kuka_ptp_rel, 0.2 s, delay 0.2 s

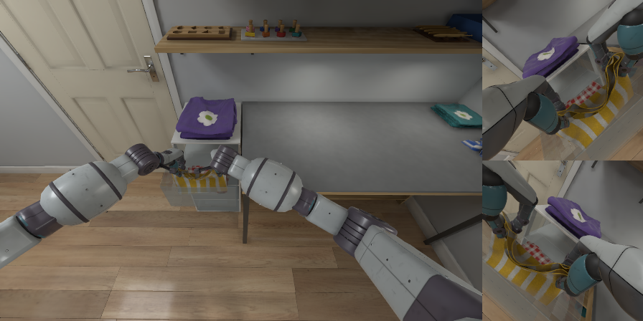R joints 56 17 -63 95 11 -72 54, 703 98 805, 6 2 -100, 98 19 6, 0, tips 23 44 153, 29 65 155, 5 62 153. L joints 47 52 -48 102 35 -51 34, 703 279 804, 5 -2 -100, -98 21 -5, 0, tips 22 -45 154, 28 -66 155, 9 -64 155. Torso joints 521. Base. Head 0 49. Camera 163 0 1493, 66 0 -75, 0 -100 0

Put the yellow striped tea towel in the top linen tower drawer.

R: PTP_REL {A1 0.54, A2 -0.53, A3 -0.94, A4 -2.51, A5 0.24, A6 1.34, A7 0.07}
L: PTP_REL {A1 0.43, A2 -1.13, A3 -0.48, A4 -2.32, A5 0.43, A6 0.60, A7 -1.13}
